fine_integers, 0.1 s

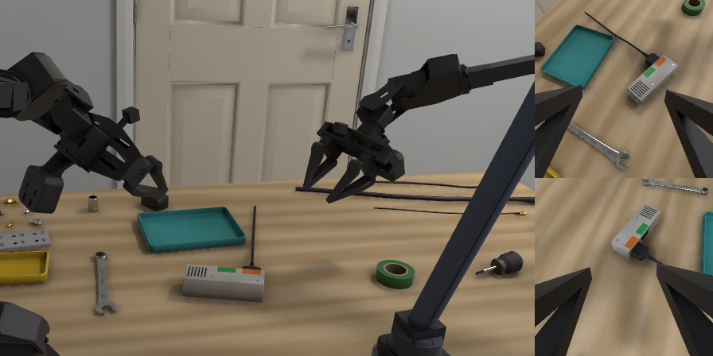R 281 -2 151, -19 69 -70, 97 26 0, 52. L 277 274 192, 32 -64 -69, -93 -36 -10, 66. Camera -527 455 535, 85 -38 -37, -38 -92 8
28128,-153,15092,-14831,-19280,-6269,5200,27657,27385,19203,21086,-15174,9766,6600

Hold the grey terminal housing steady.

28575,1916,13578,-13526,-20473,-5267,5200,27842,24702,15451,19424,-17041,8636,6600
